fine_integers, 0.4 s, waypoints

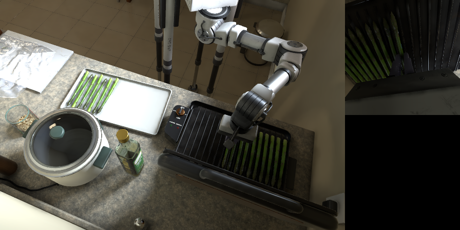R 754 -85 1009, 5 -3 -100, -56 -83 0, 9. Base. Camera 1008 -377 1756, -47 14 -87, 24 97 3
75386,-8543,100864,29907,-9071,813,921,0,0,0

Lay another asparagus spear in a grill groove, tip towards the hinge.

75394,-8562,99933,29948,-8941,814,794,-24,-3,0
